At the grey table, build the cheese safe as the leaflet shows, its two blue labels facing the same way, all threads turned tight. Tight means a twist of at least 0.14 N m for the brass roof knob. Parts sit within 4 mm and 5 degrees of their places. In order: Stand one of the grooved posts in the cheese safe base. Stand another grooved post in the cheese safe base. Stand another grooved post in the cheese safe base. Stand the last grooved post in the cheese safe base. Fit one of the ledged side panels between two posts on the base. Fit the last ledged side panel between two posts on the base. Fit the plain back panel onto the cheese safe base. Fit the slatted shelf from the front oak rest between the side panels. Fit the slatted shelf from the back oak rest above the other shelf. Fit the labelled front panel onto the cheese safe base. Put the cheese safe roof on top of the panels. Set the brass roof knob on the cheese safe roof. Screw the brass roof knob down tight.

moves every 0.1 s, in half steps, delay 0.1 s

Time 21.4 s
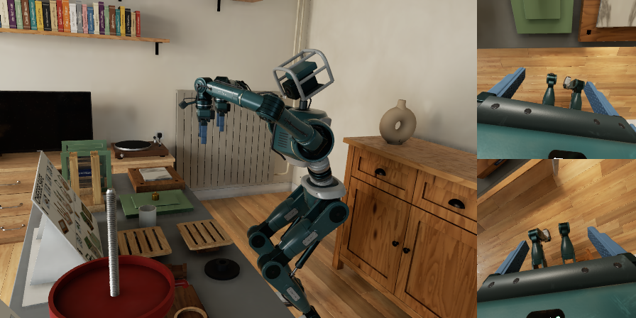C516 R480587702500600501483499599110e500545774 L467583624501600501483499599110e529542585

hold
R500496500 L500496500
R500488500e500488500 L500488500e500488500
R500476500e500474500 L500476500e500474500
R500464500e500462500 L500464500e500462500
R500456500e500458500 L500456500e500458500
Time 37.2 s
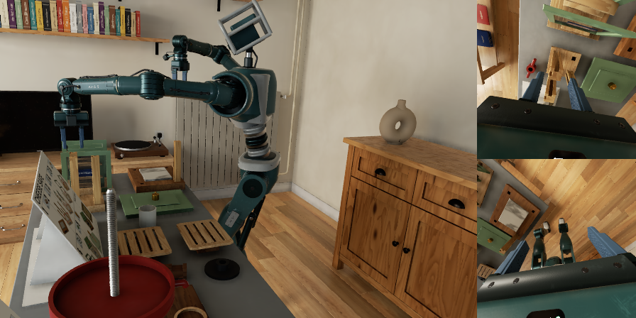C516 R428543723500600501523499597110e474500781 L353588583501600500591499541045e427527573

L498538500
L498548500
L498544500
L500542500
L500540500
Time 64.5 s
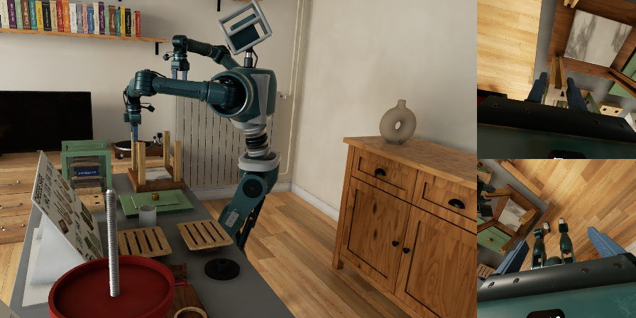C516 R427543723500600501523499597110e474500781 L384598674501600500540500409041e414527608

L484430487500500502495e506464490
L468442473
L441470455499500504500
L423498441498500507500
L415514435498500509500
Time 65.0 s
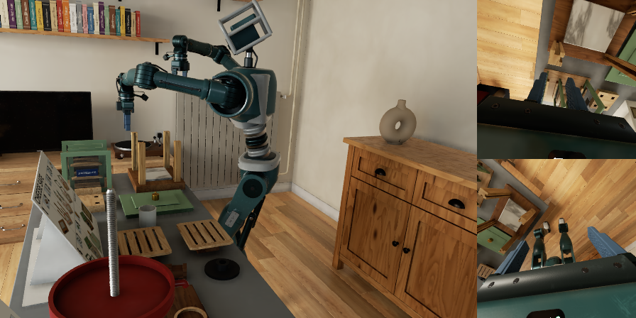C516 R428543723500600501523499597110e474500781 L373587665498600500540501408036e415523604

L415514433501500510500
L415514433501500510500e498514492
L415514433498500509500e499512502
L417514434498500509500e496514509
L418512436498500509500
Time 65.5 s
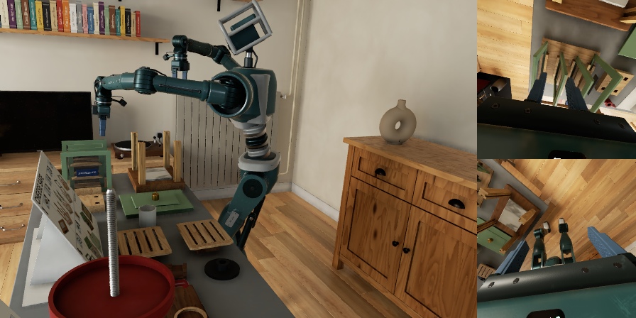C516 R428543723500600501523499597110e474500781 L351591647491600500540503408036e415527603

L423512441498500509500
L436512452498500509500
L462506472
L485500491
hold
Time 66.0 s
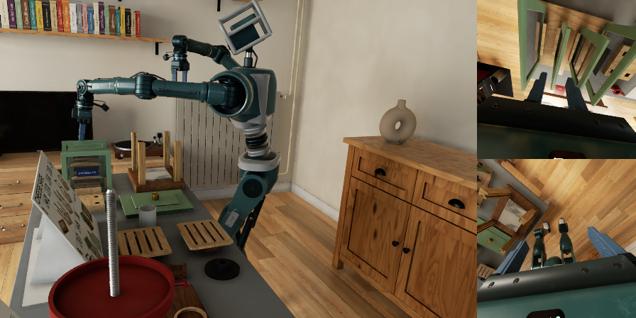C516 R428543723500600501523499597110e474500781 L338593637486599499540504408036e414531608

L500500500
L500500500500500500486
L500500500
hold
hold
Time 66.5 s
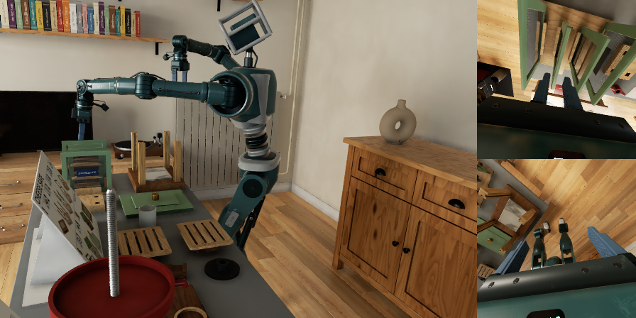C516 R428543723500600501523499597110e474500781 L338593637486599499540505408022e414531608

L500504500
L498526500
L499548502500498502500
L499560502
L499554502
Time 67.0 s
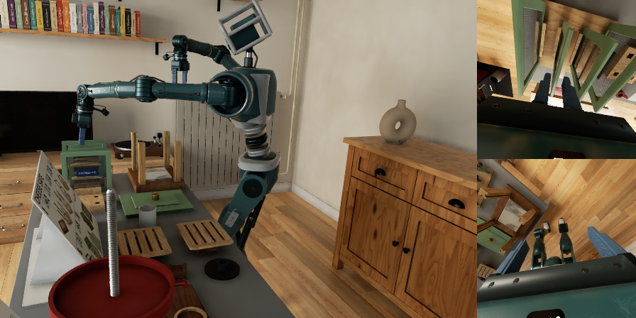C516 R428543723500600501523499597110e474500781 L337601637485599498541505409022e414536608

L500534502
L500512500
hold
L500500500500500500478
hold
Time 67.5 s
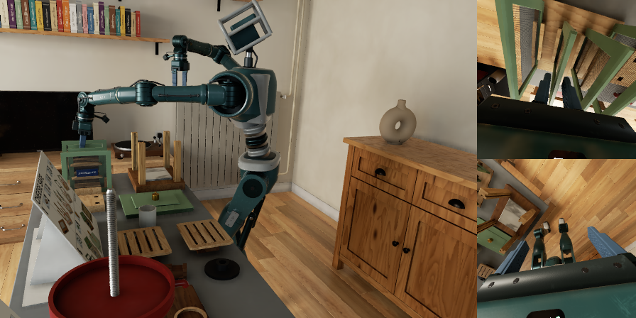C516 R428543723500600501523499597110e474500781 L337605637485599499541505409016e414538609

hold
hold
hold
hold
L500474498
L501448498
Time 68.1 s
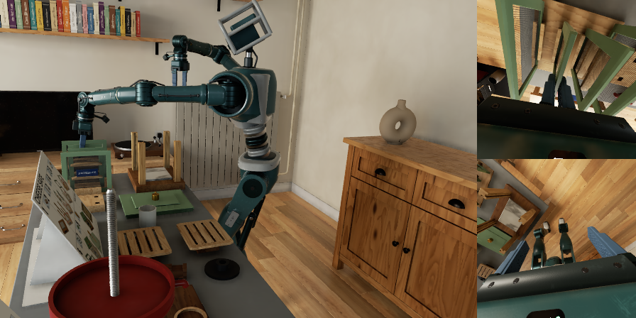C516 R428543723500600501523499597110e474500781 L337604638485599499541505409007e414538609

L506428500e500456485
L514424507e504450483
L530416519e508446473
L545410530e509444471
L552406536498500499500e515442478
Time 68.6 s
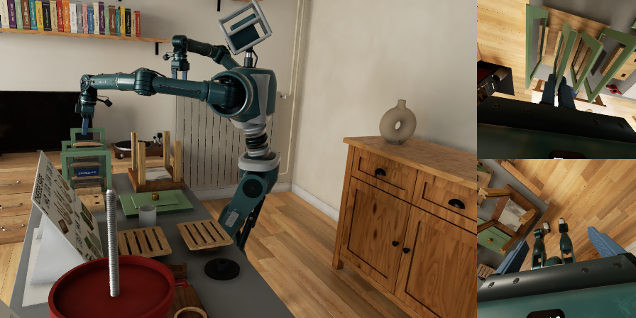C516 R428543723500600501523499597110e474500781 L343583641484599498541505409007e415525603

L555404538e513444486
L555406538e513448493
L555406540500500498500e514450499
L558408541e514452505
L561414544e513454509
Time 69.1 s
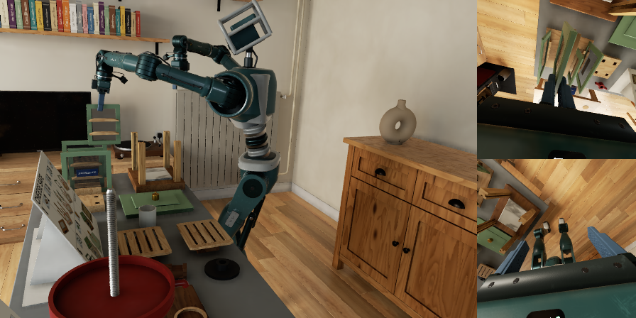C516 R428543723500600501523499597110e474500781 L358558651485599497541503409007e419511601

L571436552500500498500e513460509
L583460559498500499500e511468512
L590482564498500499500e509476512
L593494565e506480517
L593498567500500498500e504480524
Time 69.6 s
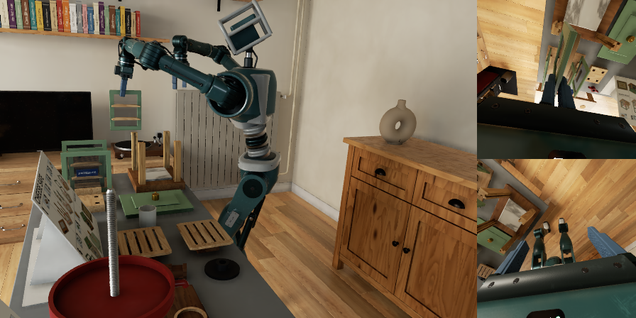C516 R428543723500600501523499597110e474500781 L379548667485599496541502409007e422502603

L590500564497500497500e504482532
L581500558e504484534
L566500547e503486530
L540498527
L515500509
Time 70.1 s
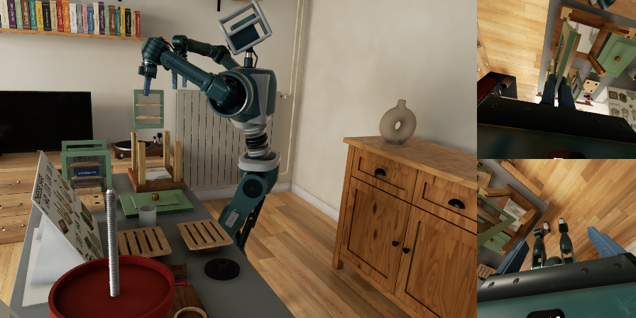C516 R428543723500600501523499597110e474500781 L398548680487599494541500409007e423498611

hold
hold
L499510502
L499520502500502500500
L498524500
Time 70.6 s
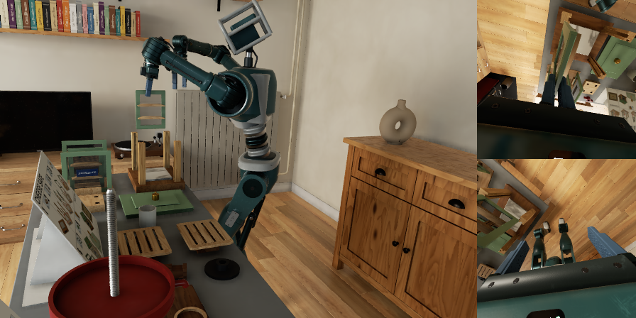C516 R428543723500600501523499597110e474500781 L398550680487599494540500408007e422499611

L500522498
L500520500
L500518500
L500512500
hold
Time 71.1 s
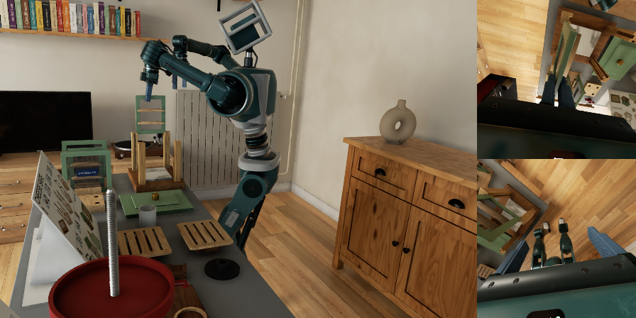C516 R428543723500600501523499597110e474500781 L397555680487599494540500408007e421502610

hold
hold
L500530500
L500562500e490522501
L500582500e488530501
L500582500e488532501
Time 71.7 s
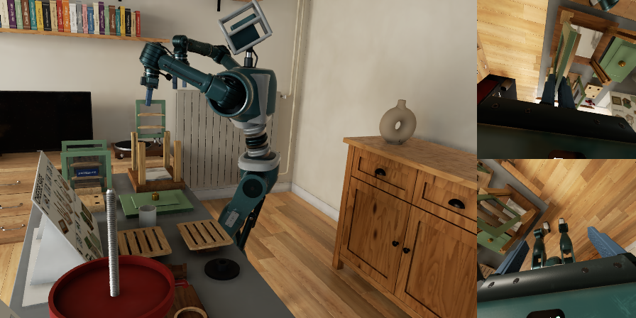C516 R428543723500600501523499597110e474500781 L397564680487599494540500408007e419506610

L500582500e486536503
L500582500e487536505
L500582500e487536507
L502576500
L502562500
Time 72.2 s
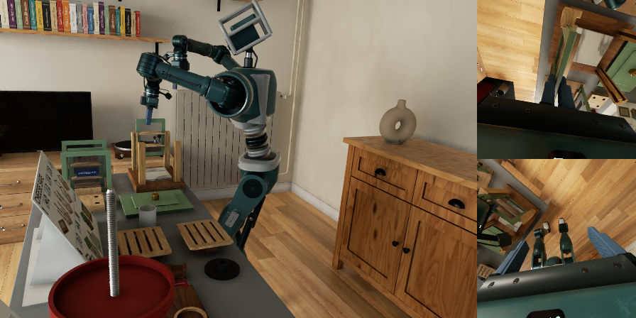C516 R428543723500600501523499597110e474500781 L397586680487599494540500408007e416515612

L500548500
L500540500
L500532500
L500518500
L500506500
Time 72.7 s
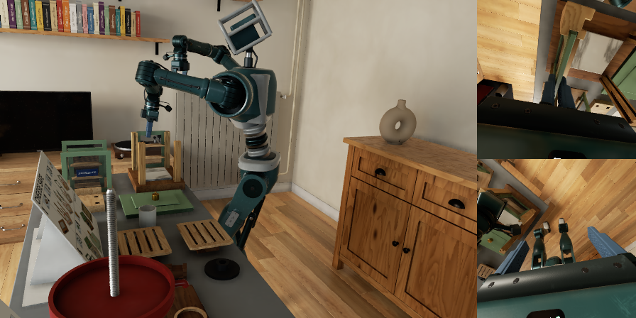C516 R428543723500600501523499597110e474500781 L397597680487599494540500408007e415521613

hold
hold
L500500500500500498511
hold
L500500500500500500500
hold
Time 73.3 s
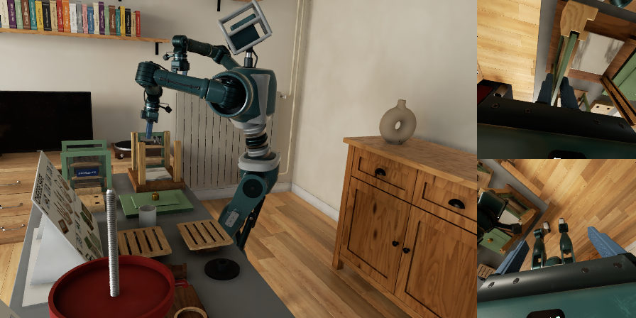C516 R428543723500600501523499597110e474500781 L397598680487599494540499408018e415521613

hold
hold
L500472500500500500510
L498444499500500500518e508468490
L486434485502500500500e509466479
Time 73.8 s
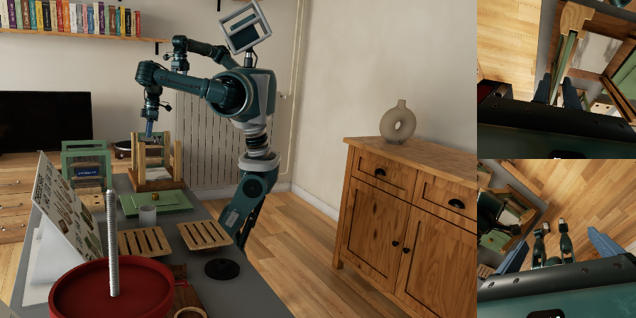C516 R428543723500600501523499597110e474500781 L397592680487599494540500408032e415518612

L471444468501500498500e510476465
L449470447503500495500e508492450
L435494432503500495500
L429506425503500495500
L429510425503500497500
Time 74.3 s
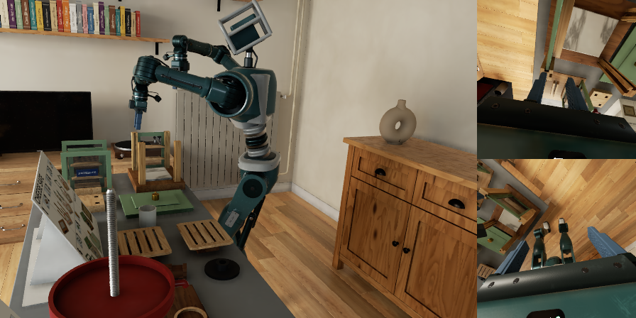C516 R428543723500600501523499597110e474500781 L384585666490599497540501408036e417517600

L429510425503500497500
L429512425503500495500
L429512425503500495500e506516474
L429514425503500497500e503516481
L429512425505500497500e502518485
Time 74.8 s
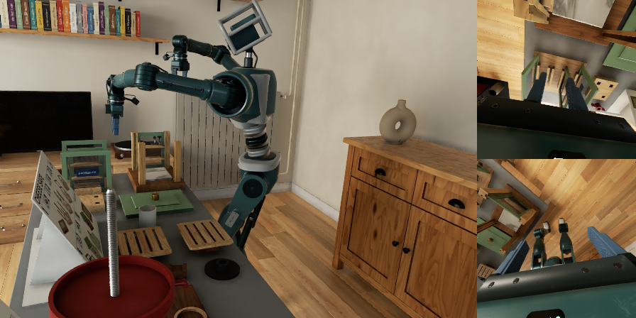C516 R428543723500600501523499597110e474500781 L366588646494600500540503408036e419522591

L431514425
L432514426503500497500
L433514430503500497500
L439512437503500497500
L452510448501500498500
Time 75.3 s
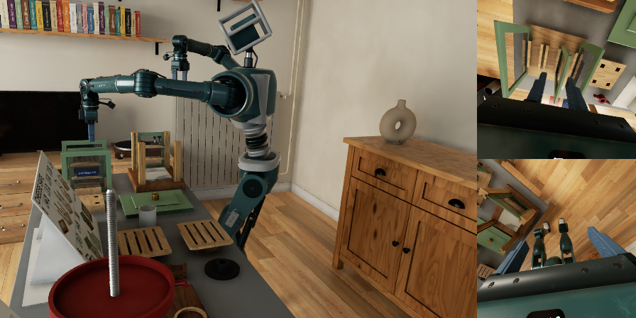C516 R428543723500600501523499597110e474500781 L349592627498600504540505409036e417529593

L472506470
L489502490500500500500
hold
hold
L500500500500500500486
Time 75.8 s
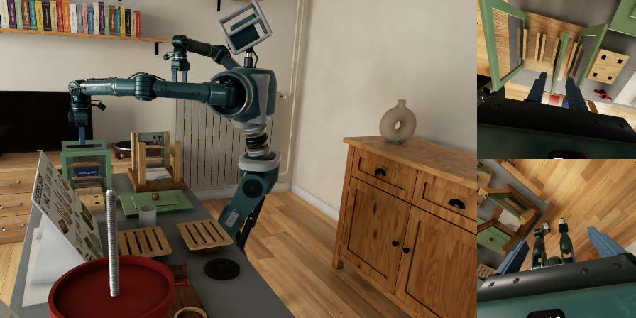C516 R428543723500600501523499597110e474500781 L345593623499600505540505409036e416531596

hold
hold
hold
L500504500
L500524500
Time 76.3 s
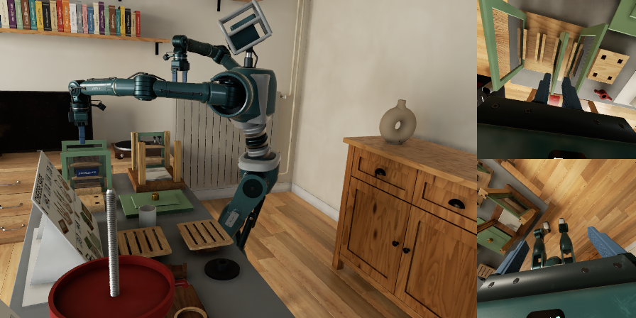C516 R428543723500600501523499597110e474500781 L345593623499600505540505409022e416531596

L500548500499500502500
L500558502e499522502
L499554502e496520509
L499534502
hold
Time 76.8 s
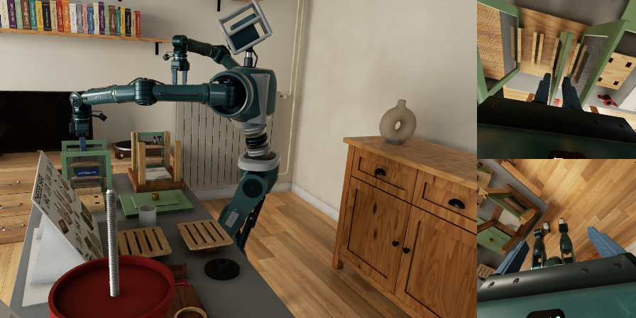C516 R428543723500600501523499597110e474500781 L345605624498600504540505409022e416536598

hold
L502500500500500500478
L500500500
hold
hold
